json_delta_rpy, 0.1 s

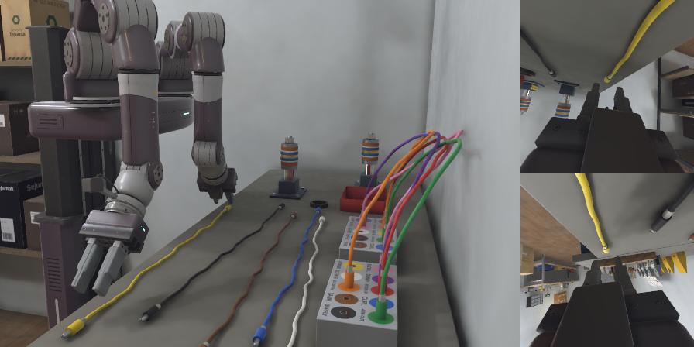R 240 -498 938, -1 -75 -66, 100 0 -1, 27. L 247 90 935, -10 73 -67, -99 -14 -1, 30. Base. Camera 678 -1088 1257, -26 94 -20, 96 27 0

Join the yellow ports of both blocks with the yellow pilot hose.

{"right": {"position": {"x": 0.2, "y": -0.3, "z": -0.9}}}
